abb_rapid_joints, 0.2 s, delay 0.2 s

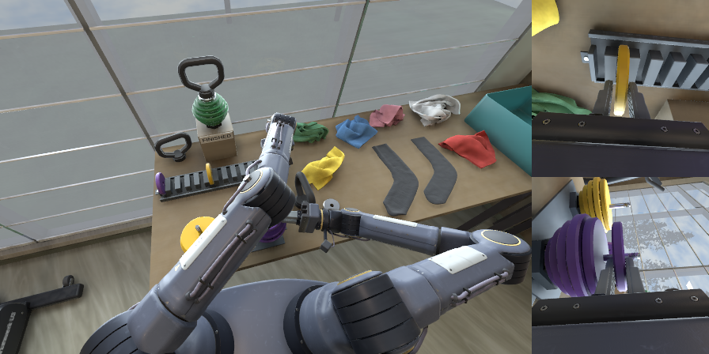R joints 80 77 51 123 14 34 -47, 356 -98 127, 25 97 -1, 1 1 100, 14. L joints -51 92 -61 41 39 59 28, 632 -143 91, 32 3 -95, -9 100 0, 21. Torso joints 531. Base. Camera 46 -15 756, 59 -10 -80, -16 -99 0
T_ROB_R: MoveAbsJ [79.8,77.3,51.4,122.6,14.5,33.6,-46.9], vmax, fine, tool0;
T_ROB_R: g_MoveTo 14.0;
T_ROB_L: MoveAbsJ [-50.9,91.8,-61.2,41.1,39.5,58.7,28.0], vmax, fine, tool0;
T_ROB_L: g_MoveTo 20.9;
Set_torso [530.6];
Set_base [0.0,0.0,0.0];

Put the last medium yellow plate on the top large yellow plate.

T_ROB_R: MoveAbsJ [80.0,77.9,51.5,122.6,14.6,33.8,-47.2], vmax, fine, tool0;
T_ROB_R: g_MoveTo 0.0;
T_ROB_L: MoveAbsJ [-51.7,91.7,-62.6,42.0,41.1,59.1,27.2], vmax, fine, tool0;
T_ROB_L: g_MoveTo 0.0;
Set_base [0.1,0.0,0.0];
